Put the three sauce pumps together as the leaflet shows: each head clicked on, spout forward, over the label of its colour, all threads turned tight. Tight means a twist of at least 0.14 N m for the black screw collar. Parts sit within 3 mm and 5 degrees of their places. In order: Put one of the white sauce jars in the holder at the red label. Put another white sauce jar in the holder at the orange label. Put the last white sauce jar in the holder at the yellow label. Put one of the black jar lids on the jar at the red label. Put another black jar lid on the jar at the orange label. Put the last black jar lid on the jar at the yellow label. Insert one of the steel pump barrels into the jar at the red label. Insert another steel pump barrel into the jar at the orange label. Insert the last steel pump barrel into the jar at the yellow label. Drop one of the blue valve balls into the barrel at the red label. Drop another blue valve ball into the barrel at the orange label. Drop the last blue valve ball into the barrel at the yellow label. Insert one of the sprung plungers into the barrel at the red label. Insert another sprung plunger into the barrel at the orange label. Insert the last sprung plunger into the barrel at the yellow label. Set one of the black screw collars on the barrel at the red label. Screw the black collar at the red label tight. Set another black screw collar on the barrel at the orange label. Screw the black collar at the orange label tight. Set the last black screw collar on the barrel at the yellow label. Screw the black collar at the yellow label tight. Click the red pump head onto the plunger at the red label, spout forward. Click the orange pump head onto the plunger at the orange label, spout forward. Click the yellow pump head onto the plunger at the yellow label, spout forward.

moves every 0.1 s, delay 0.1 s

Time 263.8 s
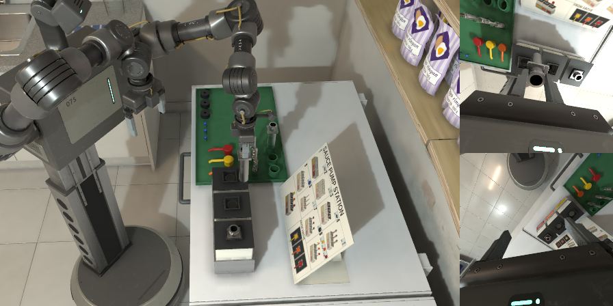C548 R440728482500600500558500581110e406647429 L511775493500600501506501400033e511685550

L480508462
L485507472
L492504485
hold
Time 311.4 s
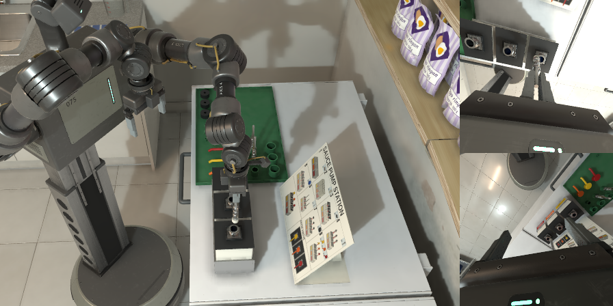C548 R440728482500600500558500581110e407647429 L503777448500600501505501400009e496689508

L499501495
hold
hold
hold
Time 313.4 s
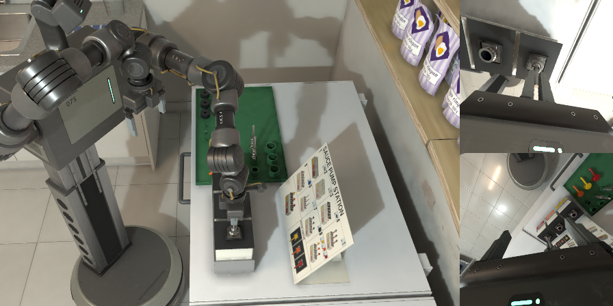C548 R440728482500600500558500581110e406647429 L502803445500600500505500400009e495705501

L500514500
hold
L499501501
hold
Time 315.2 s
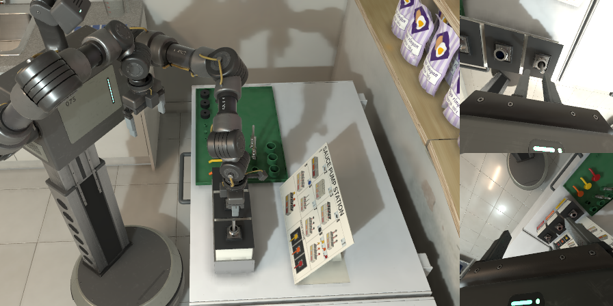C548 R440728482500600500558500581110e407647429 L504791452501600500505500400026e499698509

L512512557e523500549
L511514556
L510514555
L509513555
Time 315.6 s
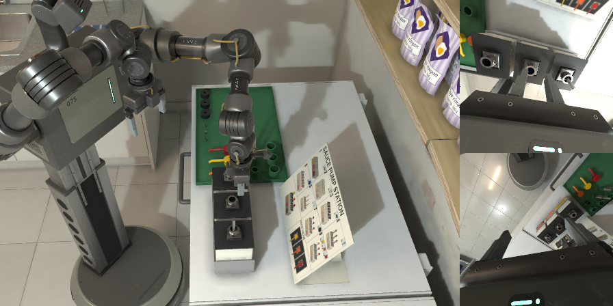C548 R440728483500600500558500581110e406647429 L509795475501600499505499400034e509697530

L510513555
L510513556e508505549
L511514556e505505549
L511514555e503512551
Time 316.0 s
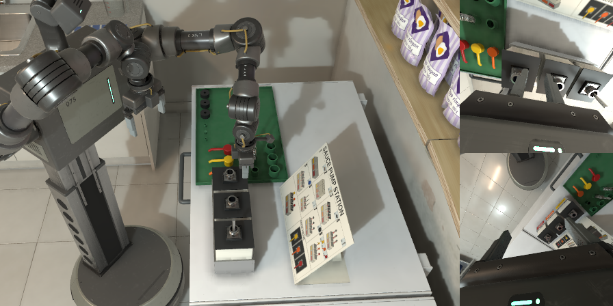C548 R440728482500600500558500581110e406647429 L513801498501600500505500400034e515700551

L510514555e501519556
L510513555e497520557
L510513555e493519555
L510513555
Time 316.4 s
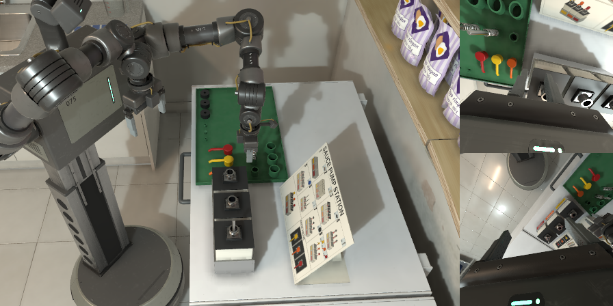C548 R440728482500600500558500581110e407647429 L518807521500600500505500400034e515706574

L510512555
L510514556
L510513553e482515546
L509511545
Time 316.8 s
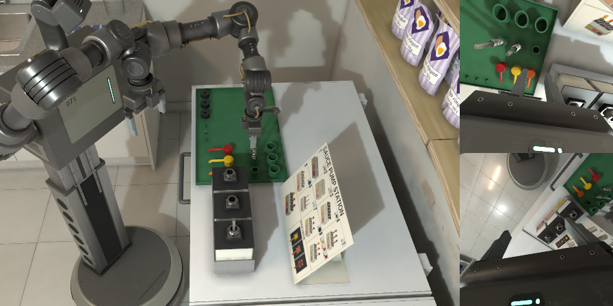C548 R440728482500600500558500581110e406647429 L522812544500600500505500400034e510712595

L506508534
L504504518
hold
hold
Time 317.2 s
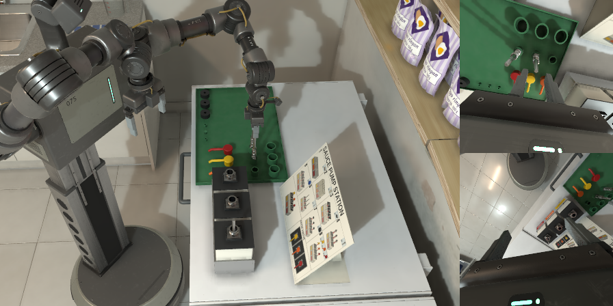C548 R440728483500600500558500581110e406647429 L525816559500600500505499400034e504715607

hold
hold
hold
L500500501
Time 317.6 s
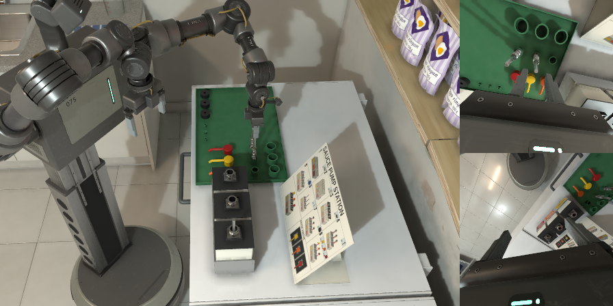C548 R440728482500600500558500581110e406647429 L525816558500600500505500400034e504715607

hold
hold
hold
L500509499
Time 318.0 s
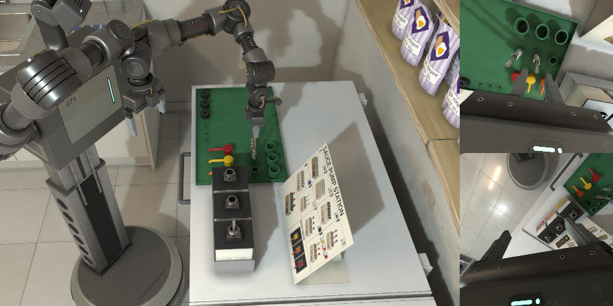C548 R440728482500600500558500581110e406647429 L525816559500600500505500400034e504715607

L500518499
L500526500
L500528500
L500523500
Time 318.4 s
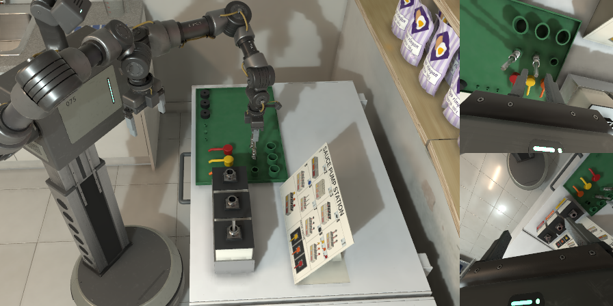C548 R440728482500600500558500581110e406647429 L525822559500600500505500400034e505718605

L500515500
L499507500
hold
hold
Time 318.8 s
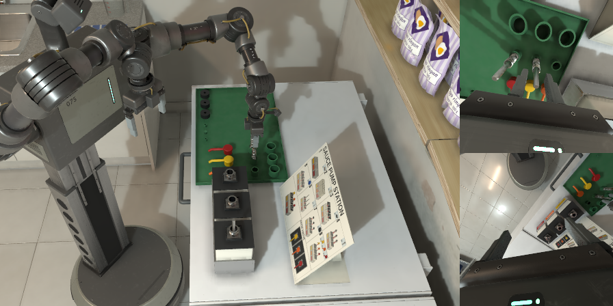C548 R440728482500600500558500581110e406647429 L525829559500600500505500400034e506722603

L500500500500500500473
hold
hold
hold
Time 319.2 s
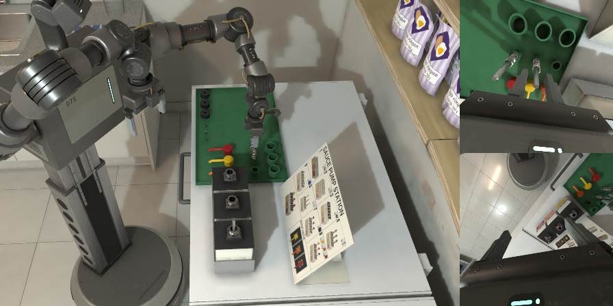C548 R440728482500600500558500581110e406647429 L525830559500600500505500400027e506722603

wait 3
L500499500500500500497
hold
hold
L500488500
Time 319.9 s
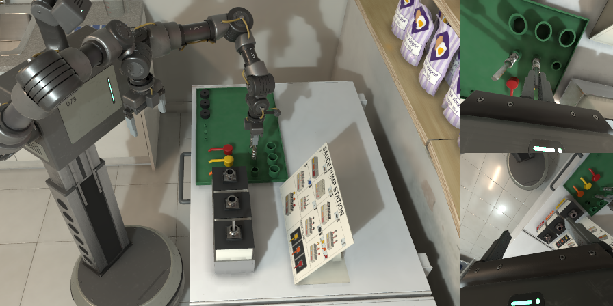C548 R440728482500600500558500581110e406647429 L525829559500600500505500400009e506722603

L499475499
L498460496e497481508
Re501500500 L497452492e498477505
L495451480
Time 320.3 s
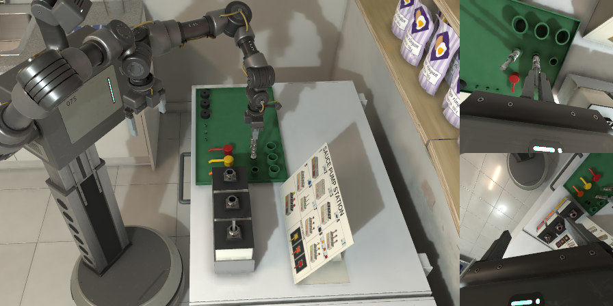C548 R440728483500600500558500581110e407647429 L525818558500600500505500400009e505718605

L492456469
L490461461
L489463459
L489464458e511473467
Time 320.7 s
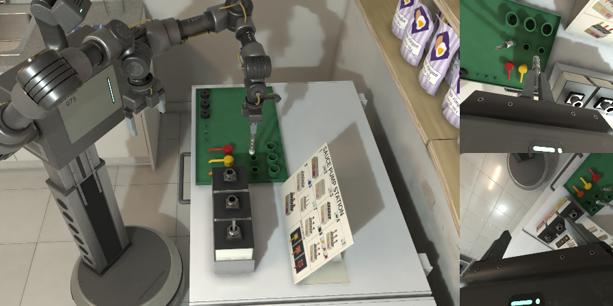C548 R440728482500600500558500581110e407647429 L521800545501600500505500400009e507709601

L488464458e509467463
L488466458e507468462
L487468456e505468459
L487473454e504472457
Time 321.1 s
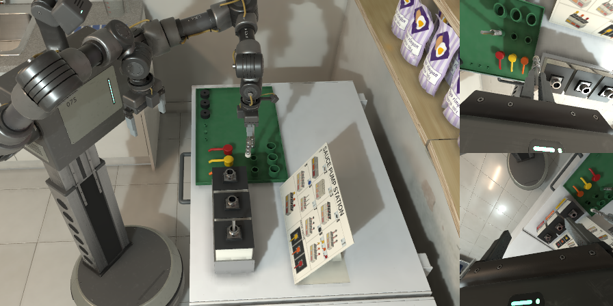C548 R440728482500600500558500581110e406647429 L517786528501600500505500400009e511697586

L487477452e502477454
L487482450e501483452
L487485448
L486491448
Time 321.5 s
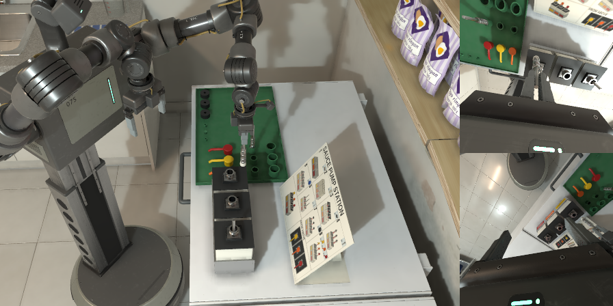C548 R440728482500600500558500581110e407647429 L511777508500600500505500400009e512687567

L485497447
L485503447
L486506448
L488507457e491502457
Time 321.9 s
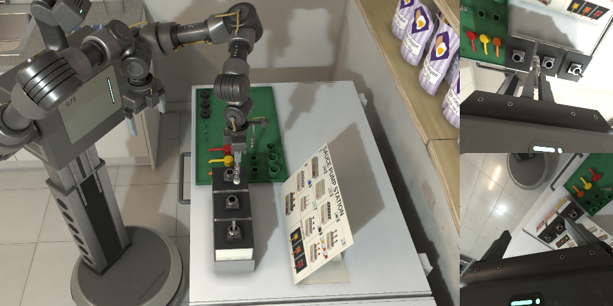C548 R440728482500600500558500581110e407647429 L505776486500600500505500400009e510686546

L491506469e492502469
L496503485
hold
L500499501
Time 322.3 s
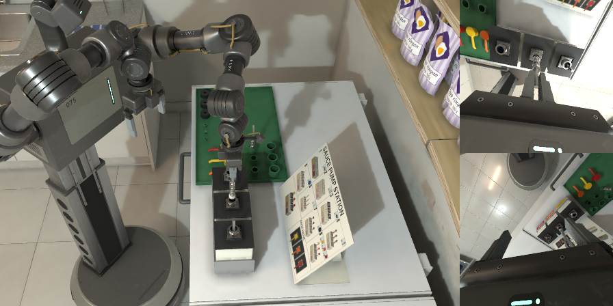C548 R440728482500600500558500581110e406647429 L502778474500600500505500400009e507688532

L500500501
L500501500
L500505499
L499509500
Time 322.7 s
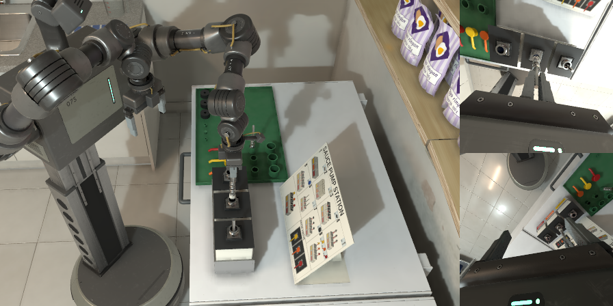C548 R440728483500600500558500581110e406647429 L502779475500600500505500400009e507688532

L499511501
L500513501
L500521501
L500529500
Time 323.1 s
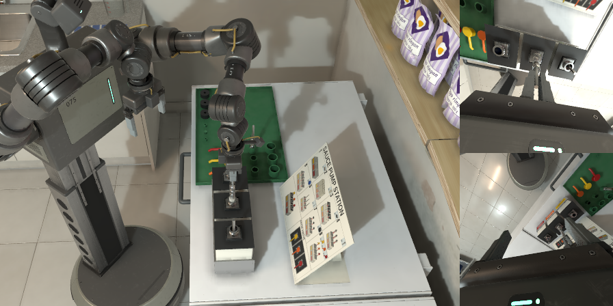C548 R440728482500600500558500581110e406647429 L502784475500600500505500400009e508691531

L500537500
L500541499
L500539500
L499533500e501521494
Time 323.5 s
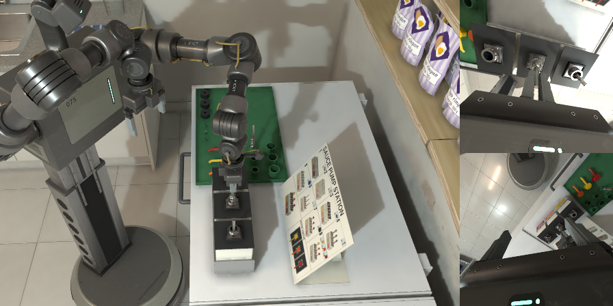C548 R440728482500600500558500581110e406647429 L502800475500600500505500400009e510701529

L500523501e500513496
L499513500
L499505500
hold
